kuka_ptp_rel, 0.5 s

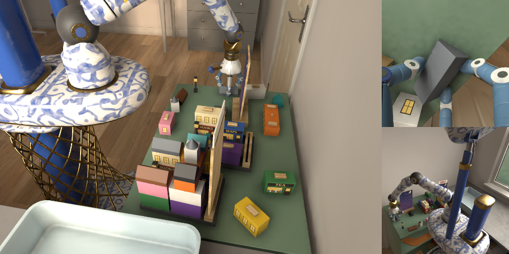R joints -29 62 3 82 -5 36 -52, 514 280 16, 0 0 -100, 5 100 0, 49, tips 0 -37 146, 25 16 146, -25 16 146. Torso joints 584. Base. Camera 434 -728 649, -7 76 -65, 100 8 -1

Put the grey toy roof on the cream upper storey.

PTP_REL {A1 1.04, A2 -7.25, A3 -0.75, A4 7.09, A5 1.44, A6 0.08, A7 -2.26}
GRIP(33.6)
SET_torso({t1 1.2})
